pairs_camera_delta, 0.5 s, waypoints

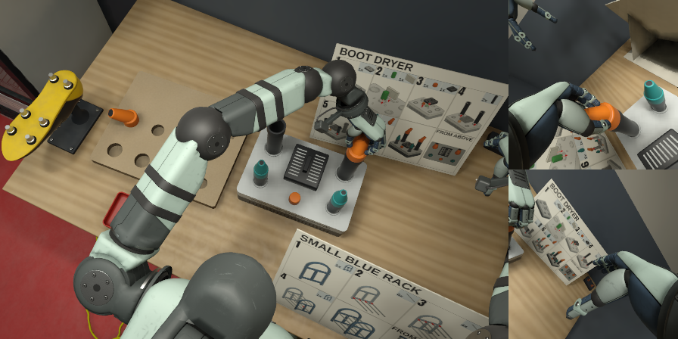R 446 -5 807, -1 35 94, 24 -91 34, 81, tips 13 -10 103, 18 89 104, 3 90 105, -11 90 102. L 240 -51 960, -4 47 88, -93 -34 14, 30, tips 14 -16 105, 18 -57 105, 3 -61 106, -10 -58 103. Base. Camera 1124, 1 -35 -94

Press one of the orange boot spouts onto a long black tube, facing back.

R: position x=+0 y=+0 z=+0 rotation rx=-0.1 ry=+0.0 rz=+0.0 | L: position x=+0 y=+0 z=+1 grip=+23 thumb thumb_x=-1 thumb_y=+11 thumb_z=+0 index index_x=+0 index_y=-17 index_z=+0 middle middle_x=+0 middle_y=-12 middle_z=+0 ring ring_x=+0 ring_y=-14 ring_z=+0 | base forward=+0 left=+0 turn_left=+0.0
